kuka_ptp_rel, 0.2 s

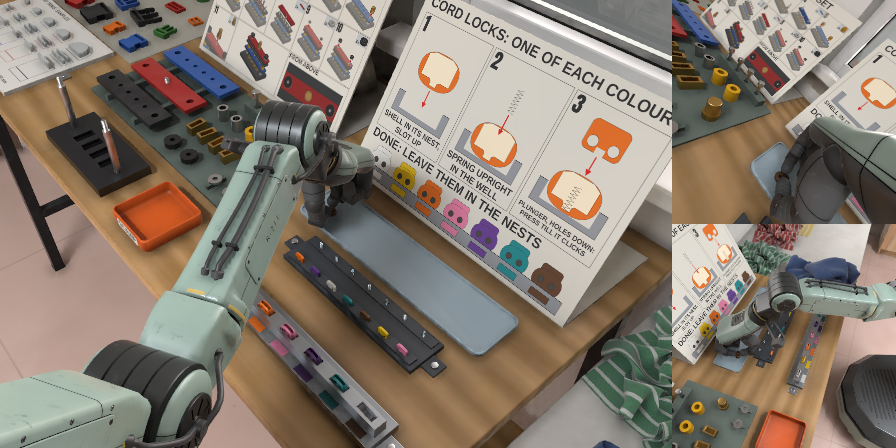R joints -10 36 69 -6 -69 9, 802 124 17, 0 0 -100, 100 1 0, 1, tips 22 40 128, 24 68 131, 8 52 82, -13 50 73. Torso joints 585. Base. Camera 162 -255 713, 62 36 -70, 49 -87 -1

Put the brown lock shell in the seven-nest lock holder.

PTP_REL {A1 4.05, A2 0.03, A3 0.02, A4 10.36, A5 -0.51, A6 -16.85}
GRIP(0.0)
